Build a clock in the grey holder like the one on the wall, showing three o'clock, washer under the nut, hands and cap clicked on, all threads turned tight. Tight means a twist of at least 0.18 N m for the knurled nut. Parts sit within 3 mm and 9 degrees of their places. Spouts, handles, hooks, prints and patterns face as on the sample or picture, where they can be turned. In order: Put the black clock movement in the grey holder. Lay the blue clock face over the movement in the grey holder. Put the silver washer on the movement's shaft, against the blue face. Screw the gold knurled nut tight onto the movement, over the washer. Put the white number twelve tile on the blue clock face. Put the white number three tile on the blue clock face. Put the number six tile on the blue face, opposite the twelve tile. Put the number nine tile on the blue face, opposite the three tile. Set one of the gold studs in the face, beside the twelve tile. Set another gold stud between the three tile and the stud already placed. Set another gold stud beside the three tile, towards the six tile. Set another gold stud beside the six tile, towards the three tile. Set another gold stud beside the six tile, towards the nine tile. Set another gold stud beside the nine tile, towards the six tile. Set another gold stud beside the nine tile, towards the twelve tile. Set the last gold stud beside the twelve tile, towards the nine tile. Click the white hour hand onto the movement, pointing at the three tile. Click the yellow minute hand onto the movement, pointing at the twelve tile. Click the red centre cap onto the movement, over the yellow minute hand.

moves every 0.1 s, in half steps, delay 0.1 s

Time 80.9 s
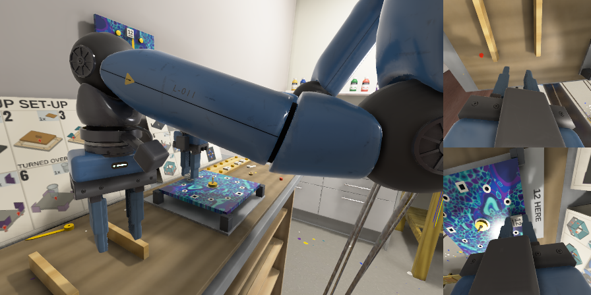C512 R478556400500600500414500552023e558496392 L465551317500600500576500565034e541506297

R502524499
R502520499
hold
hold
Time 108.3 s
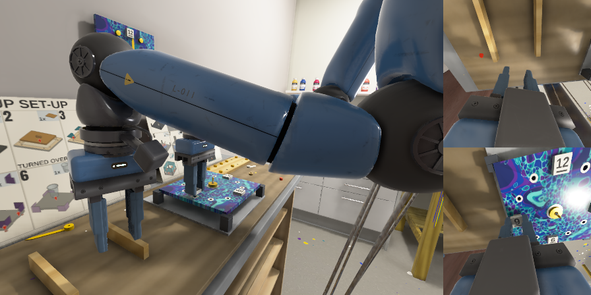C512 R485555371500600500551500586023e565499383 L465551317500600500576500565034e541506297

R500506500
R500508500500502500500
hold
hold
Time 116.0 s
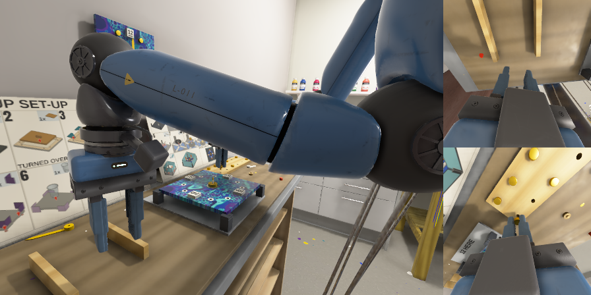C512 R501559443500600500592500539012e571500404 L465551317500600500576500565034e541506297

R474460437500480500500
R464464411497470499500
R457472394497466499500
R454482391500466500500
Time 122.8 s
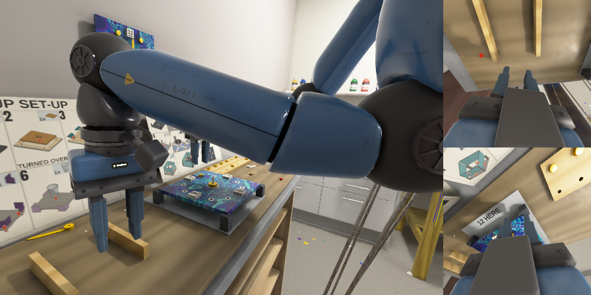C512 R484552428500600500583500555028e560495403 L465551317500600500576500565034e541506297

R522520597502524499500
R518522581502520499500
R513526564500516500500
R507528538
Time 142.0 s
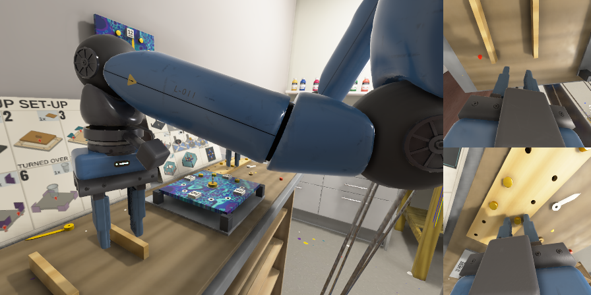C512 R514566465500600500596500529028e574499413 L465551319500600500576500565034e541506298

R502500499500500500472
hold
hold
hold
hold
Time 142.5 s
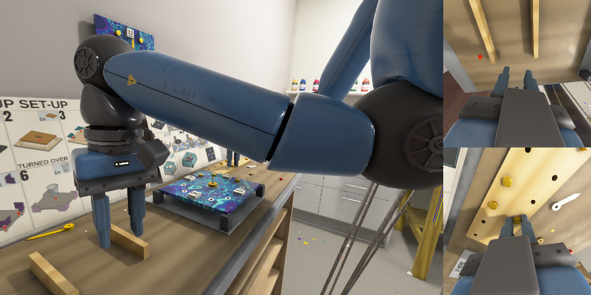C512 R514566465500600500596500529013e574499412 L465551319500600500576500565034e541506298

hold
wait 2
R500492500
R500484500
R500476500
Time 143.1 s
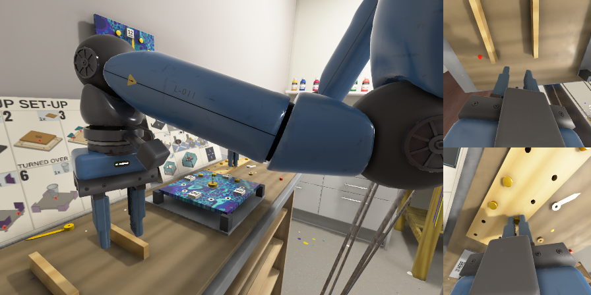C512 R514565465500600500596500529012e574499412 L465551319500600500576500565034e541506298

R499470498
R501466482500496500500
R501466461500490500500
R503470434500480500500
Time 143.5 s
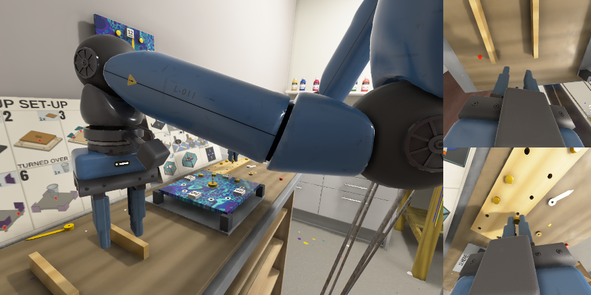C512 R514558462500600500595500531012e576501410 L465551319500600500576500565034e541506298

R504474410500470500500
R505478395500466500500
R504482386499464498500
R505484384497462499500
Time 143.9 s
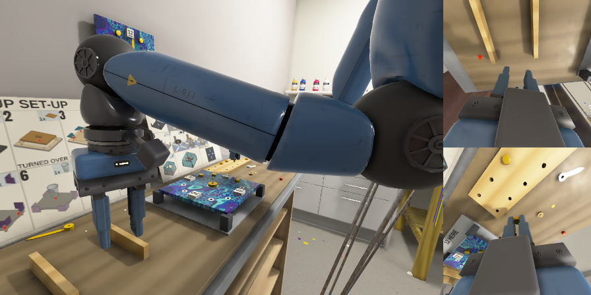C512 R515553442500600501586500552012e584504399 L465551319500600500576500565034e541506298

R505488384498460501500
R505492384498462501500
R505494384497462499500
R504498386499462498500
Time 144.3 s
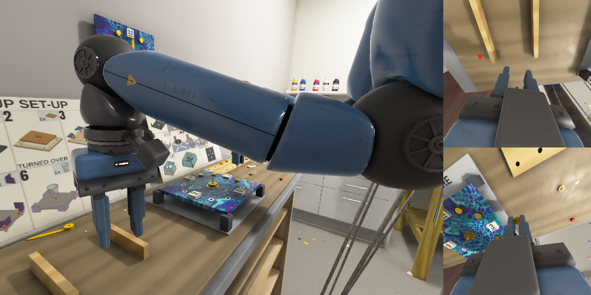C512 R516550416500600501567500574012e592506392 L465551319500600500576500565034e541506298

R504502388500462500500
R504506403498466501500
R502512424498472501500
R499516451498482501500
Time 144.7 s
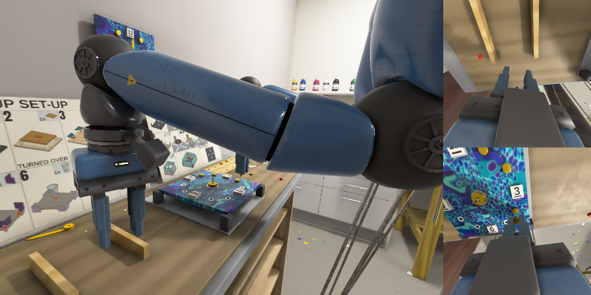C512 R517551394500600501545499590012e596506390 L465551319500600500576500565034e541506298

R500520474
R501516491
R499510498500498500500
hold
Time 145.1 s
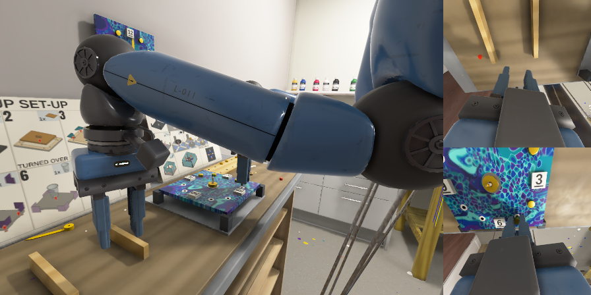C512 R517554389500600500539500592012e596506390 L465551319500600500576500565034e541506298

R500500500500500500500
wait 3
R502502499
R502508499
R500512500
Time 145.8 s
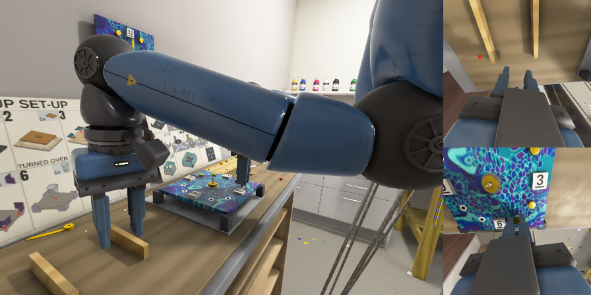C512 R517555389500600500539500592012e596506390 L465551319500600500576500565034e541506298

R500514500
R500514500
R500518500
R500520500
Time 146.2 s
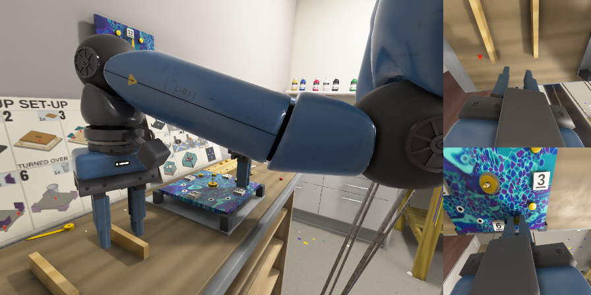C512 R517557389500600501539500592012e596506390 L465551319500600500576500565034e541506298

R500522500
R500526500
hold
hold
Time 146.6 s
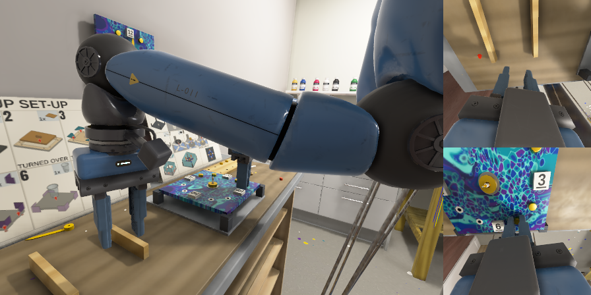C512 R517558389499600501539500592012e596506390 L465550319500600500576500565034e541506298

hold
R500514500
R500502500499500498510
R500500500
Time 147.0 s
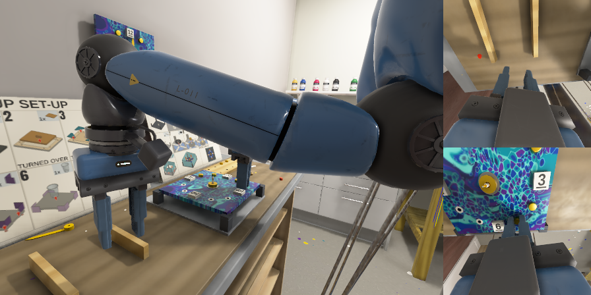C512 R517558389499600501539500592012e597506390 L465551319500600500576500565034e541506298

hold
hold
hold
hold
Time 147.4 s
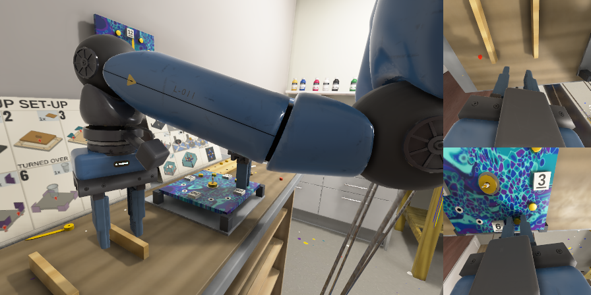C512 R517558389500600500539500592022e596506390 L465551319500600500576500565034e541506298

R500496500
R499484503
R498472512500502500500
R494468539500508500500
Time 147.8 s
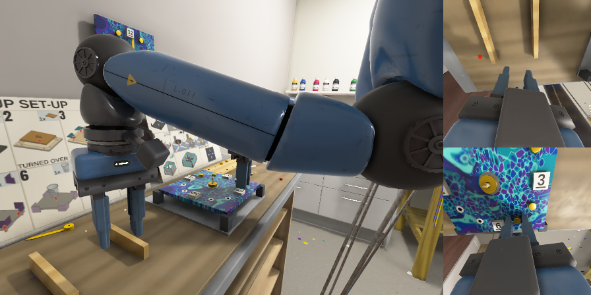C512 R517555389500600500539500592022e596506390 L465551319500600500576500565034e541506298

R488472567500514500500
R482480594500522500500
R478488610500526500500
R477498619500528500500
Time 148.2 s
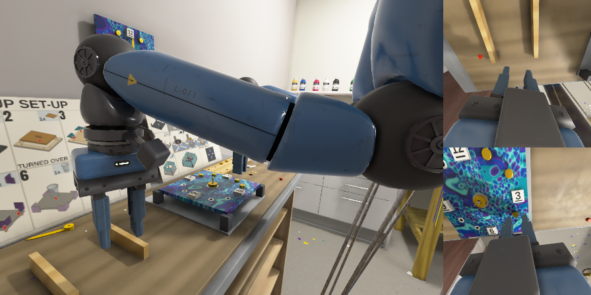C512 R514550406500600500551500586022e590505392 L465551319500600500576500565034e541506298

R478504621500530500506
R479506619502530499500
R479508619502528499500
R477512619502528499500
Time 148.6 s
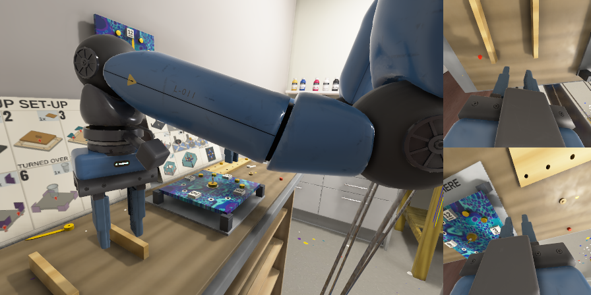C512 R509551432500600499569500573026e579503400 L465551319500600500576500565034e541506298

R477516619503530501500
R478520617503530501500
R478522610502528499500
R481524596500524500500
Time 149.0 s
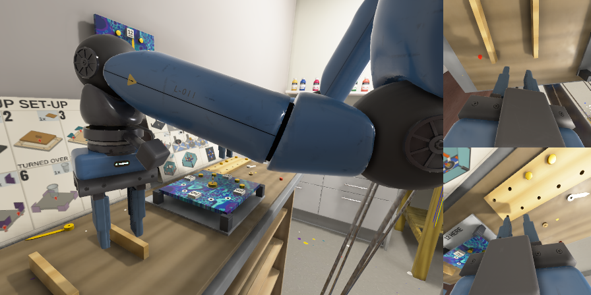C512 R504555458500600500583500556028e568497413 L465551319500600500576500565034e541506298

R486526577501520502500
R490526545503512501500
R495524519
R498514505
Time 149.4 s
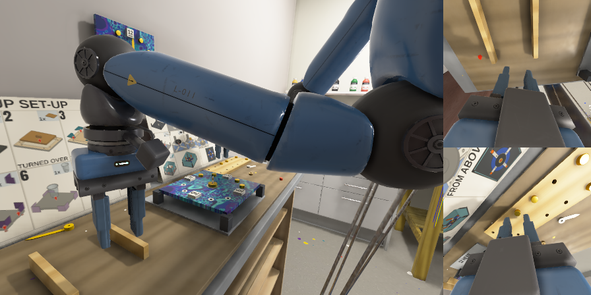C512 R502561472500600500589500545028e562492421 L465551319500600500576500565034e541506298

hold
hold
hold
hold
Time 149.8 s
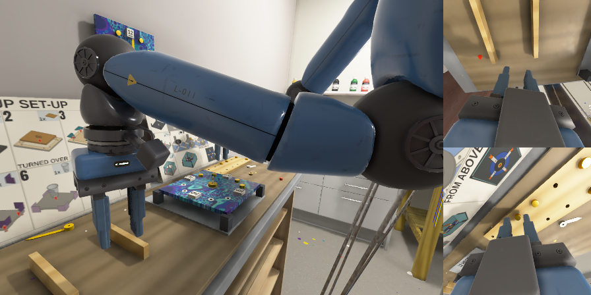C512 R502562473500600500589500545028e562492421 L465551319500600500576500565034e541506298

R502510499
R502520499
R500520500
R500516500
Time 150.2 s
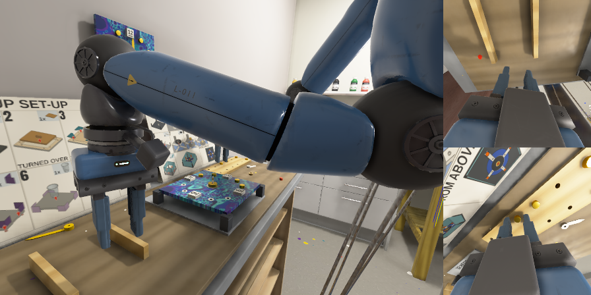C512 R502565473500600500589500546028e562491422 L465551319500600500576500565034e541506298

R499510498
hold
hold
R500498500500500500472
hold
